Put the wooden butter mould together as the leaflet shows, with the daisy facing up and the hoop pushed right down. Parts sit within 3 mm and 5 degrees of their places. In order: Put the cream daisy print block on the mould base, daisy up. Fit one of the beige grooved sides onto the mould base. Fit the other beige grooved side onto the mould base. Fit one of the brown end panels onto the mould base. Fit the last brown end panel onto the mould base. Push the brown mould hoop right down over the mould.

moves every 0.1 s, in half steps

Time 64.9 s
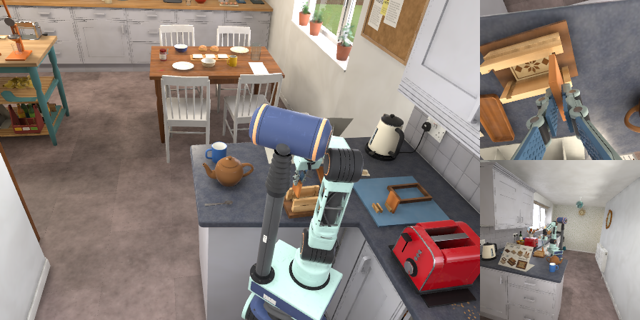C537 R577741544494596528403501477009e579642442

R500516500
R500510500
hold
hold
hold
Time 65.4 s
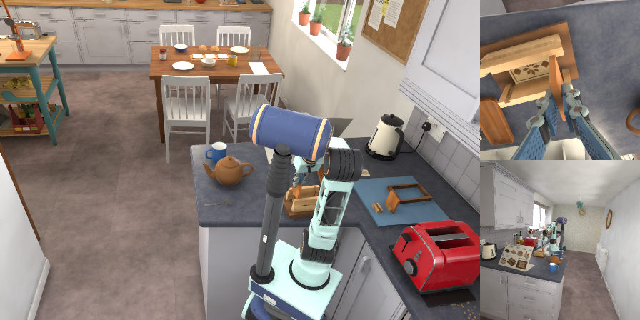C537 R577743544494596529403501477009e579642443

R500516500
R500534500
R500546500
R499550499
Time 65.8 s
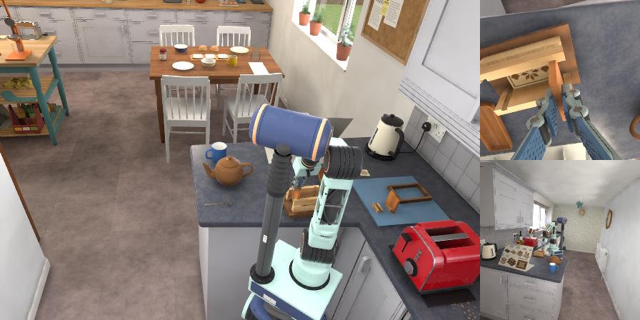C537 R578748544494596529403500477009e579642446

R499544499
R501534499
R501524499
R500518500
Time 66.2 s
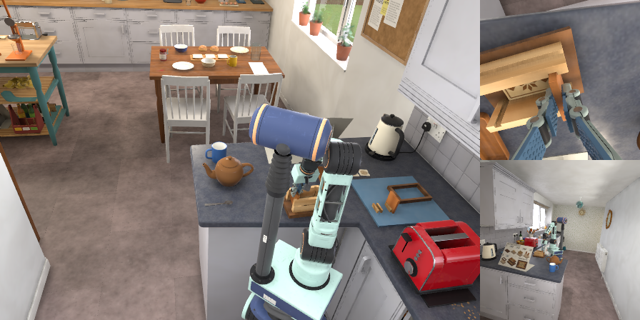C537 R577757544494596529403500477009e580642451

R500510500
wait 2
R501504499
R501502499500500500517
hold
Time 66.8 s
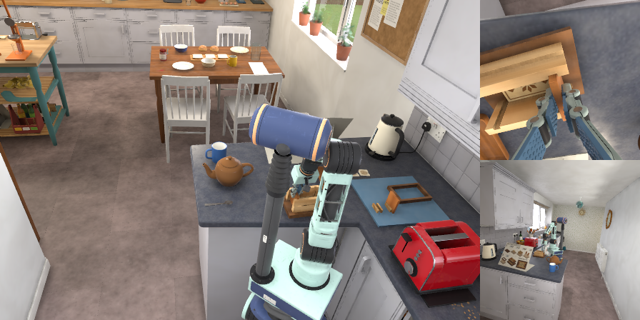C537 R577758544494595529403500477009e580642451

hold
R500500500
R500496500
R500478494
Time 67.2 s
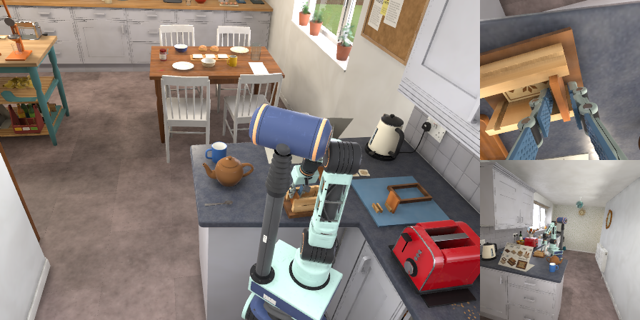C537 R578758544494596529403501477026e580642451

R504456487
R510432482
R520420483500502497507
R540414488499502490500
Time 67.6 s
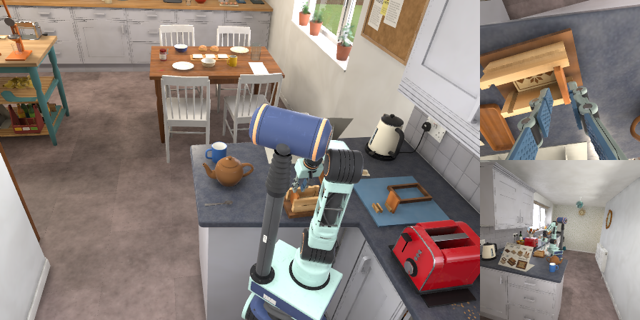C537 R580745540495595529402502478026e578642440

R562418494497502486508
R588442491496504487500
R606468487496504487500
R617488481496504487500
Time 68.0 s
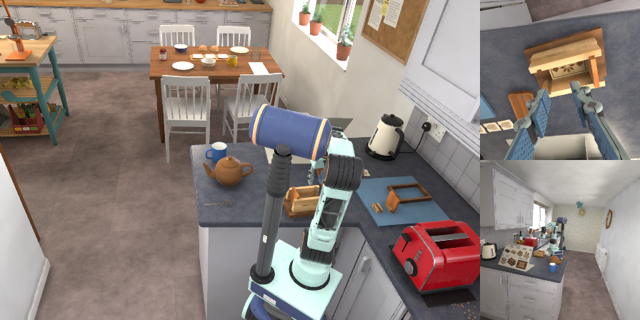C537 R598732538504596528403510480034e577643435

R626498475497504489500
R629502472497504489500
R629500472497504489500
R628500469497504489500
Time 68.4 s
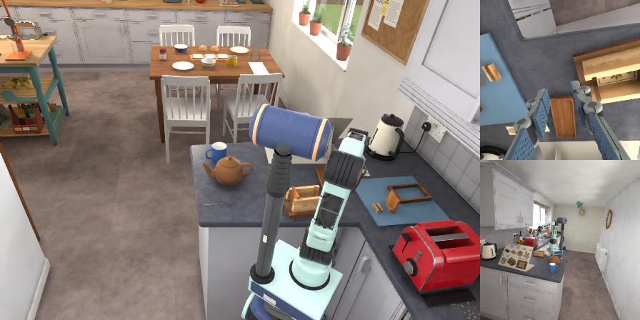C537 R625731532512596525403517482034e579642439

R628502467496504490500
R627502468496504490500
R629506475497504492500
R626514492500504500500
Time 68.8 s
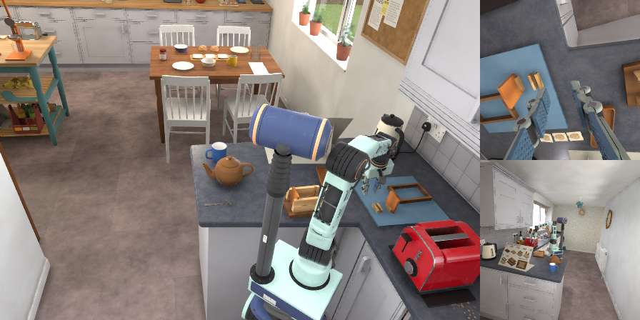C537 R653732526518596523404522484034e583642447

R625522513504502507500
R619530536509500514500
R608536553511498520500
R599538562513498521500
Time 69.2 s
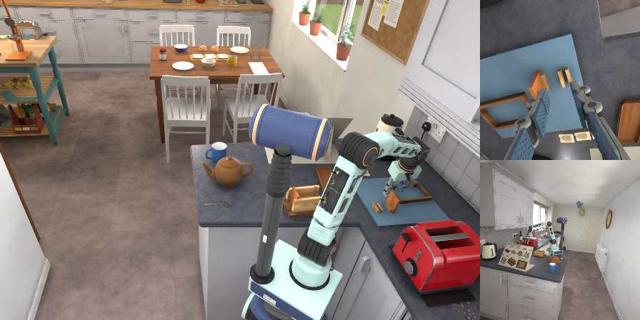C537 R678737532507596527402512485034e601647470

R587536557513498521500e602562581
R561526543510498515500
R538518529509498508500
R518508515
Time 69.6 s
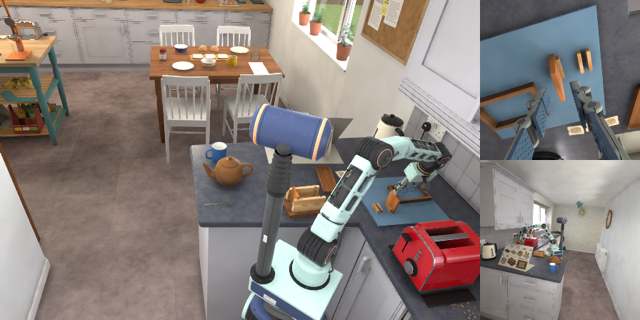C537 R693744542494594533401500483034e619659483

hold
hold
R499500501500500500500
hold
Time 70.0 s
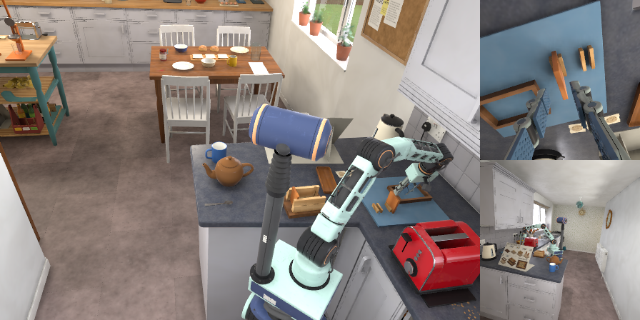C537 R694744542494594534401500483034e620659484

hold
R497520509
R496540516
R496556521
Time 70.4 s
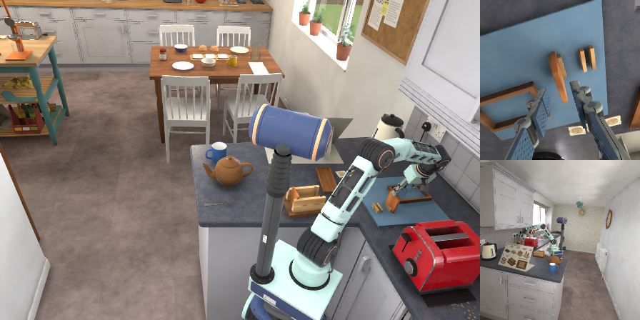C537 R693748544494594534401500483034e620660485

R496556521
R496550518
R496538516
R499520507
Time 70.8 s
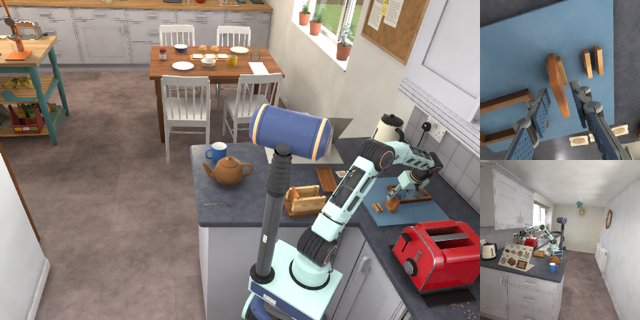C537 R692759548494594534401500483034e623663488

hold
hold
R500498500500500500466
hold
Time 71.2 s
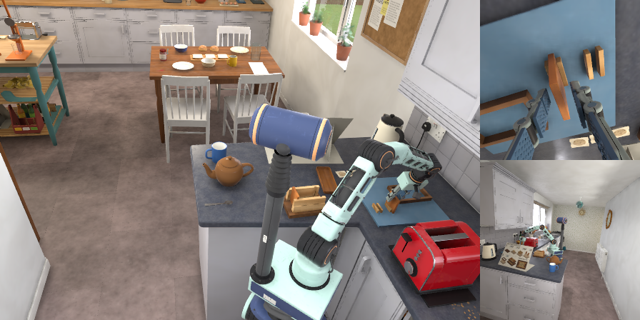C537 R692760548494594534401500483034e623664488

hold
hold
hold
hold
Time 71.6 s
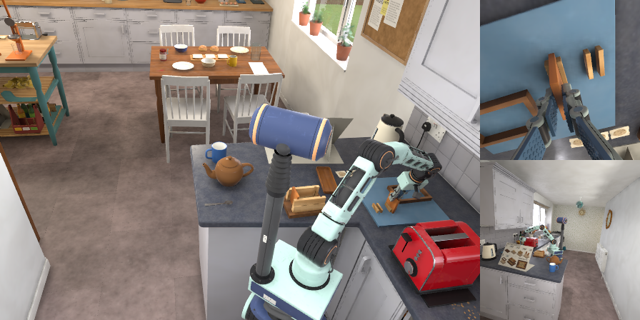C537 R692760548494594534401500483009e623664488

R500498500
R500484500
R500468500
R500454500
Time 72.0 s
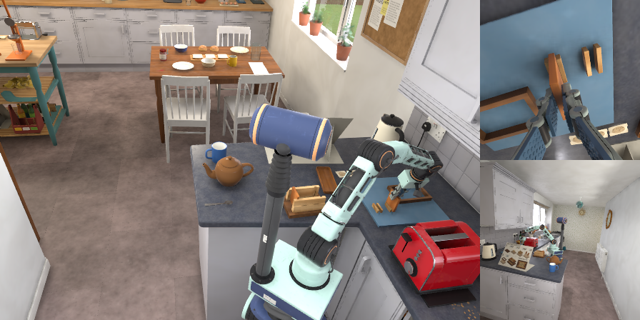C537 R692756548494594534401500483009e622663488

R501448501
R500452500
R500466500
R500484500
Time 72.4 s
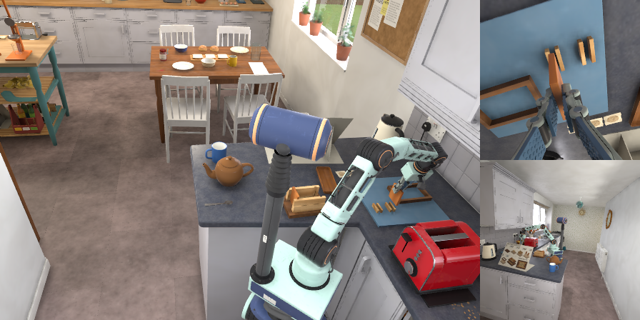C537 R692747548494594534401500483009e620661486

hold
hold
hold
R479496502500500497500
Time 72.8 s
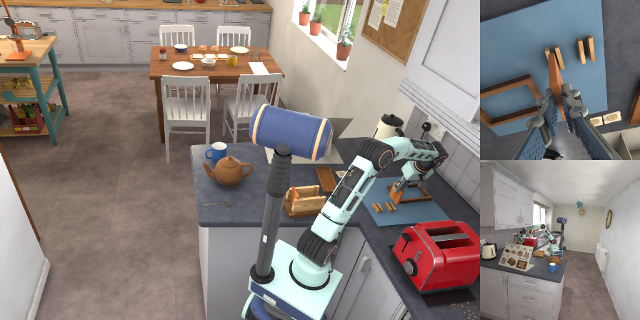C537 R692746548494594534401500483009e620661486

R453492502499500493500
R425486502497500489500
R404482501494500489500
R388480502493500487500
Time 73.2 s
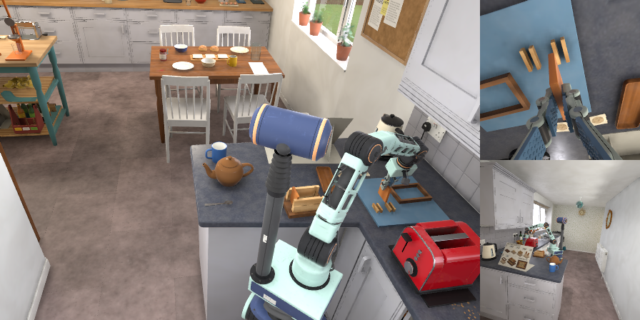C537 R675743549502595532402508484009e607652480

R380480502494498489500
R377480502496498490500
R380480502496498496500
R380480502499496501500
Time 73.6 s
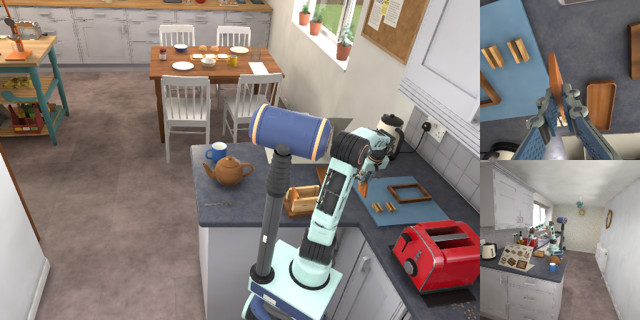C537 R648739549508595530403514482009e590644466

R378480504500496506500
R377478502500496511500
R378480504500494514500
R383482505502494516500
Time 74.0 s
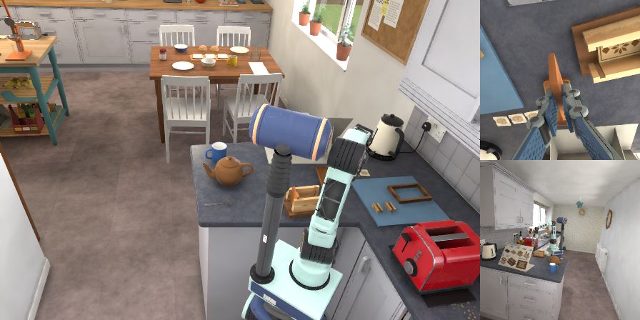C537 R621734550501595531403508479009e584642454

R394484505504496516500
R418498503504496513500
R443516500501496510500
R470528502
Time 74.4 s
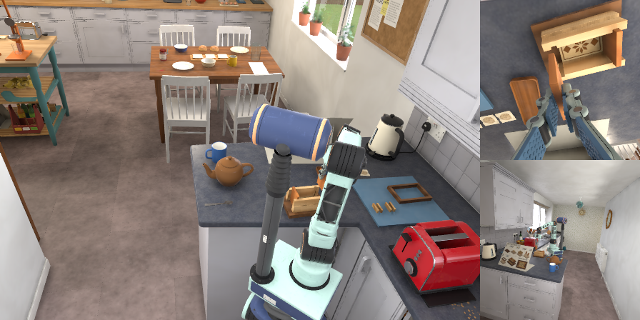C537 R606735550493594533403501477009e582642449

R490532501
R497522500
hold
hold
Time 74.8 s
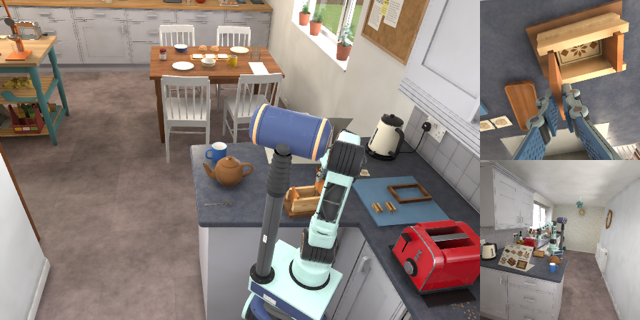C537 R604739550492594533403500477009e583642450

hold
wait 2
R503508500
R503516500501500501500
R501518499
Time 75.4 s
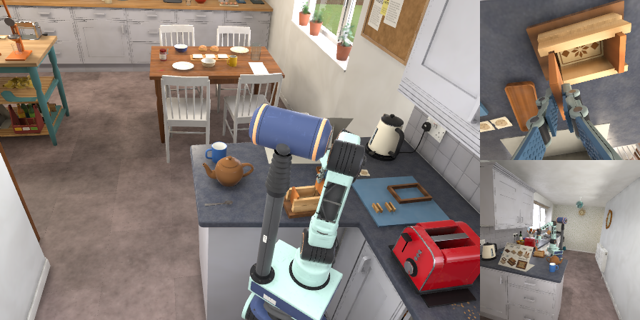C537 R605741550492594533403500476009e583642451

R499516499
R500508500
hold
hold
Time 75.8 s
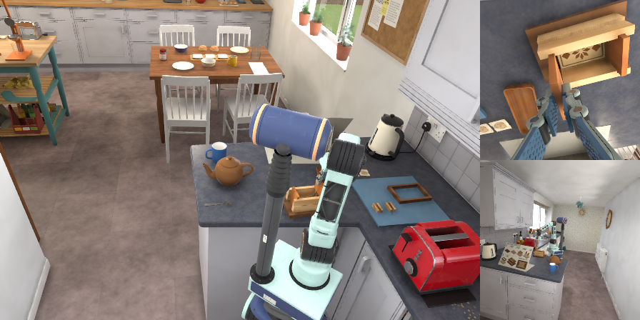C537 R605743550492594533403500477009e583642451

R500500500
R500504500
R500516500
R500532500
R500546500
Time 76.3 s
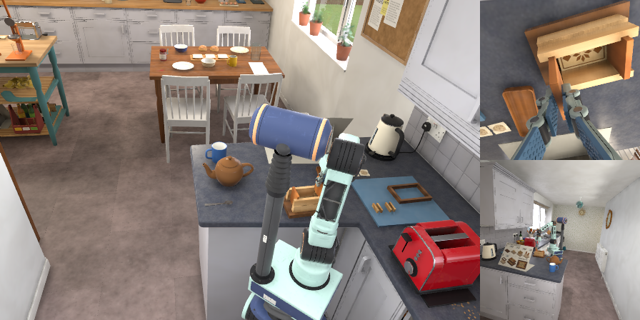C537 R605747550492594533403500477009e583642453

R500550500
R500544500501500499500
R499534499
R500526497
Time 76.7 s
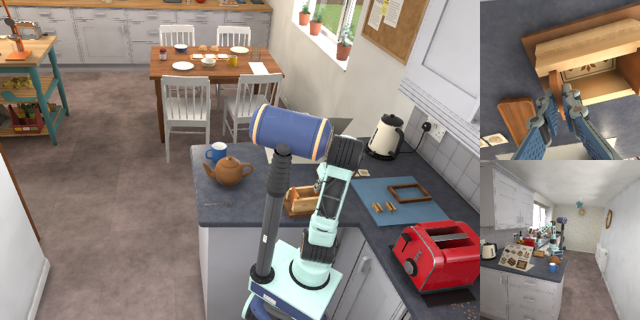C537 R605756550492594534403500476009e584642458

R501518499
R500510500
hold
hold
R500504500
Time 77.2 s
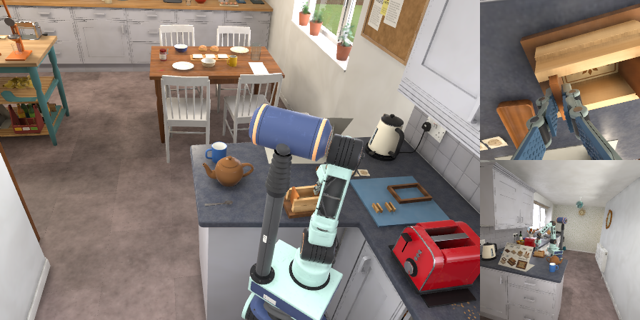C537 R605758550492594534403500477009e584643459

R500502500500500500517
hold
hold
hold
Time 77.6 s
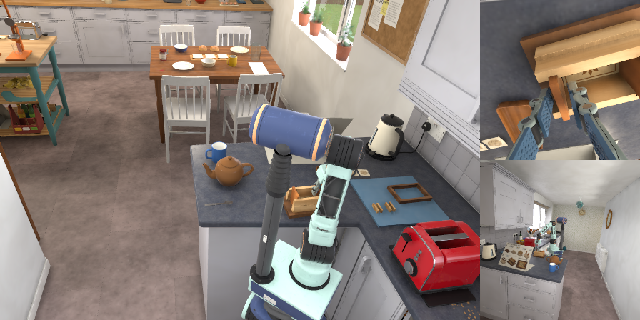C537 R605758550492594534403500477026e584643459

R501496499
R501478493
R504460487500500500516
R510444482499502499500
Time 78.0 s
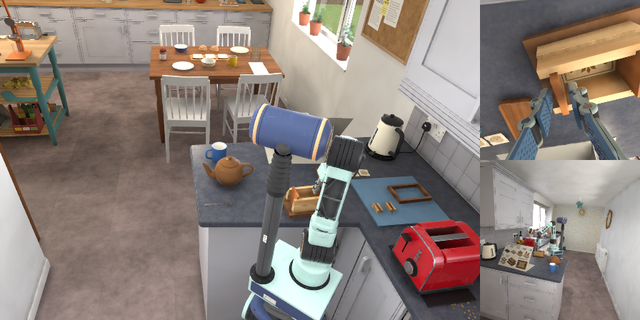C537 R605754549492594534403500477026e584642455

R518440481497506494540
R534452494494514489540
R554474508491524483540
R585488522491536486540
